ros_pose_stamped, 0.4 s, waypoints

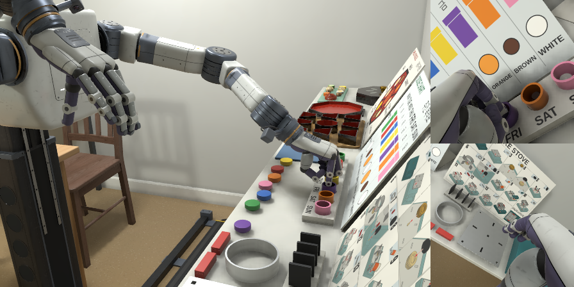R 460 -333 301, 0 0 -100, 100 0 0, 96, tips 15 -12 123, 21 106 124, 4 106 125, -13 107 122, -28 104 102. L 739 111 30, 23 0 -97, -97 0 -23, 0, tips 21 -44 80, 17 -48 125, 6 -44 74, -10 -40 66, -22 -39 59. Base. Camera 848 -796 459, -38 87 -33, 92 38 -5
right_pose: {position: {x: 0.4600, y: -0.3333, z: 0.3012}, orientation: {x: -0.707, y: -0.707, z: 0.000, w: 0.000}}
right_gripper: {position: 0.0960}
right_thumb: {thumb_x: 0.0150, thumb_y: -0.0120, thumb_z: 0.1231}
right_index: {index_x: 0.0211, index_y: 0.1057, index_z: 0.1242}
right_middle: {middle_x: 0.0039, middle_y: 0.1063, middle_z: 0.1253}
right_ring: {ring_x: -0.0125, ring_y: 0.1067, ring_z: 0.1216}
right_little: {little_x: -0.0281, little_y: 0.1044, little_z: 0.1022}
left_pose: {position: {x: 0.7395, y: 0.1107, z: 0.0300}, orientation: {x: -0.702, y: 0.703, z: -0.080, w: 0.080}}
left_gripper: {position: 0.0000}
left_thumb: {thumb_x: 0.0212, thumb_y: -0.0439, thumb_z: 0.0804}
left_index: {index_x: 0.0172, index_y: -0.0478, index_z: 0.1245}
left_middle: {middle_x: 0.0062, middle_y: -0.0436, middle_z: 0.0744}
left_ring: {ring_x: -0.0100, ring_y: -0.0400, ring_z: 0.0664}
left_little: {little_x: -0.0225, little_y: -0.0387, little_z: 0.0593}
base: {forward: 0.0000, left: 0.0000, turn_left: 0.000}

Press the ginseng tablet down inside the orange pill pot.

right_pose: {position: {x: 0.4604, y: -0.3328, z: 0.3014}, orientation: {x: -0.707, y: -0.707, z: 0.000, w: 0.000}}
left_pose: {position: {x: 0.7439, y: 0.1121, z: 0.0606}, orientation: {x: -0.707, y: 0.706, z: -0.023, w: 0.027}}
left_thumb: {thumb_x: 0.0212, thumb_y: -0.0440, thumb_z: 0.0805}
left_index: {index_x: 0.0169, index_y: -0.0478, index_z: 0.1246}
left_middle: {middle_x: 0.0061, middle_y: -0.0432, middle_z: 0.0750}
left_ring: {ring_x: -0.0100, ring_y: -0.0399, ring_z: 0.0663}
left_little: {little_x: -0.0224, little_y: -0.0378, little_z: 0.0600}
base: {forward: 0.0000, left: 0.0002, turn_left: 0.000}
